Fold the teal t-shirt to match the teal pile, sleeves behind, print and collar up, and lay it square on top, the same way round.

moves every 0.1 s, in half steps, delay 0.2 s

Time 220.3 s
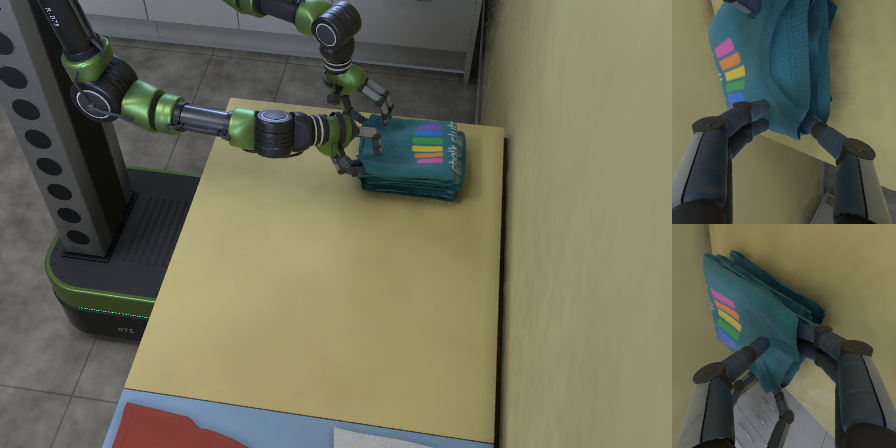C551 R514790530558579521426562473031t500474645i512523646m488524646e386749538 L520789559560575474431566530033t500526645i512476646m488476647e429735620

L498498502
R492496500 L492498504
R486496499 L486496505
R478494497 L480494507
R472492497 L474494511
R466490495 L467492513
R462488495 L465490515
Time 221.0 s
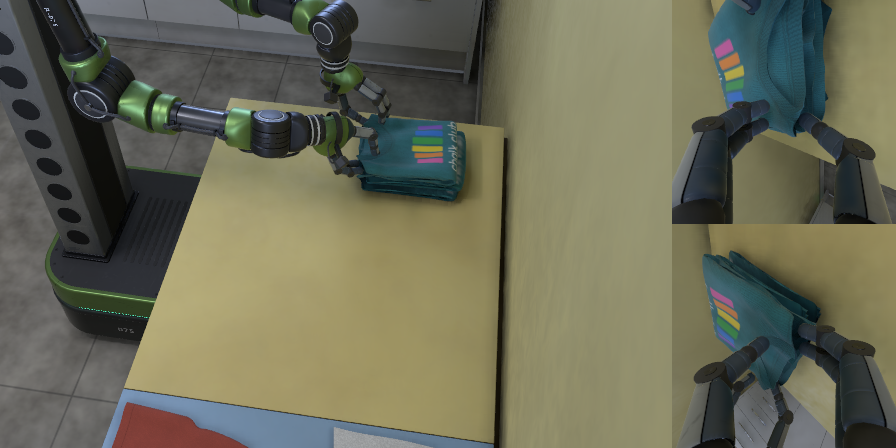C551 R512789530558579521426562473032t500475646i512524647m488524647e383750538 L517788560560575474431566530032t500525645i512476646m488476647e426737621

R460486494 L463488515
R460484494 L463484515
R464474495 L463478515
R468466497 L467470513
R476456497500504502500 L472462511500496498500
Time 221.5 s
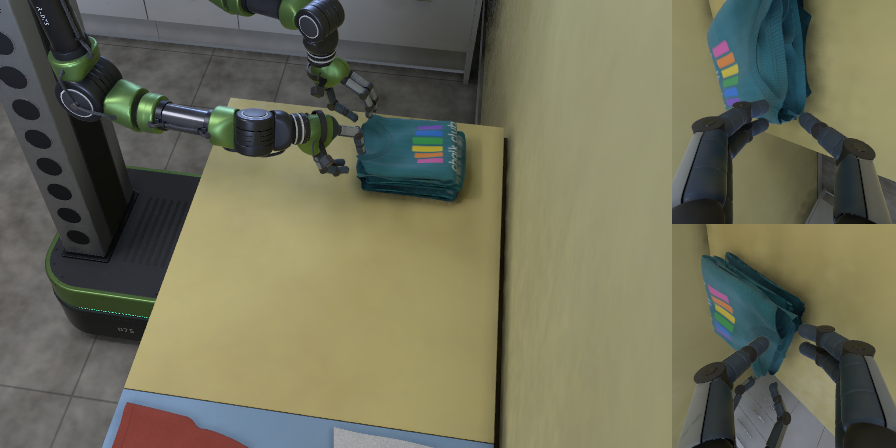C551 R504786528558579521426562473032t500475646i512524647m488524647e376750540 L510786563560575474431566530032t500525645i512476646m488476647e421740625

R480452499500506504500 L476454509500494496500
R486450499498508504500 L482452507500492496500
R492450500498508504500 L490452506498492496500
R496450502498508502500 L496454502498492496500
R500452502500510502500 L498456502498492496500
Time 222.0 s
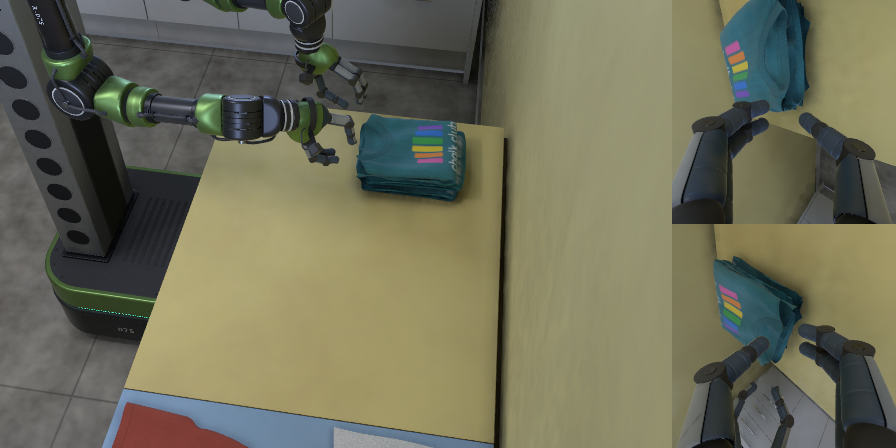C551 R500777528557580518424560476032t500475646i512524647m488524647e373751541 L506777564563574476431567527032t500525645i512476646m488476647e417742626

R502454502500510504500 L502456500498492496500
R506458502500510504500 L504458500498490494500
R508460500498508504500 L506462498498490494500
R508464500498508502500 L506466498498490496500
R508468500500508502500 L506472500498492496500
